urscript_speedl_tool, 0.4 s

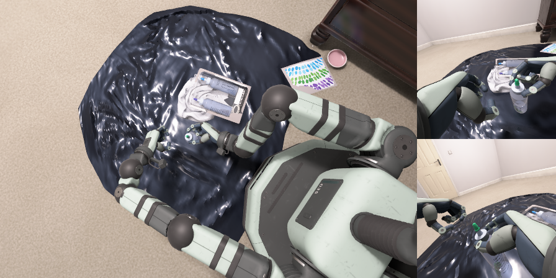R -82 977 134, -88 38 -28, -30 -1 95, 14, tips 12 21 105, 12 58 105, 5 38 54, -8 36 48. L -154 960 123, 56 82 9, 16 0 -99, 10, tips 14 -23 91, 15 -56 91, 5 -37 63, -8 -34 56. Camera 1122, -1 99 13, 100 1 0

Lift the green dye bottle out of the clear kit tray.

speedl(in_tool([-0.012, -0.006, 0.004, 0.01, 0.41, 0.04]), a=5) # right
rq_move(255) # right
set_thumb([0.000, 0.000, 0.000]) # right
set_index([0.000, 0.000, 0.000]) # right
set_middle([0.000, 0.000, 0.000]) # right
set_ring([0.000, 0.000, 0.000]) # right
speedl(in_tool([0.000, 0.000, 0.000, 0.00, 0.00, 0.00]), a=5) # left
rq_move(222) # left
set_thumb([0.000, 0.000, 0.000]) # left
set_index([0.000, 0.000, 0.000]) # left
set_middle([0.000, 0.000, 0.000]) # left
set_ring([0.000, 0.000, 0.000]) # left
